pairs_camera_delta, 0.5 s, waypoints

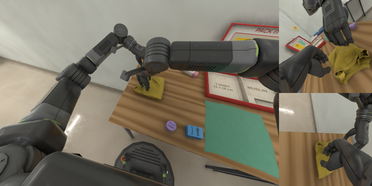R 27 -32 467, 20 65 74, -46 -60 65, 22, tips 14 29 124, 21 65 125, 4 65 126, -13 66 122, -28 68 109. L 47 -142 541, 35 63 70, -80 -19 57, 19, tips 15 -30 125, 21 -64 125, 4 -64 125, -12 -65 122, -28 -67 109. Base. Camera 456, -4 -55 -83

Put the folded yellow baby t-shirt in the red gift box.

R: position x=+44 y=+18 z=-16 rotation rx=+11.2 ry=+12.2 rz=+31.1 grip=+4 thumb thumb_x=+1 thumb_y=-3 thumb_z=+0 index index_x=+0 index_y=+3 index_z=+0 middle middle_x=+0 middle_y=+2 middle_z=+0 ring ring_x=+0 ring_y=+2 ring_z=+0 little little_x=+0 little_y=+2 little_z=+0 | L: position x=+35 y=+7 z=-12 rotation rx=+5.8 ry=-3.4 rz=+11.4 grip=+3 thumb thumb_x=+0 thumb_y=+2 thumb_z=+0 index index_x=+0 index_y=-2 index_z=+0 middle middle_x=+0 middle_y=-2 middle_z=+0 ring ring_x=+0 ring_y=-1 ring_z=+0 little little_x=+0 little_y=-2 little_z=+0 | base forward=+0 left=+0 turn_left=+0.0
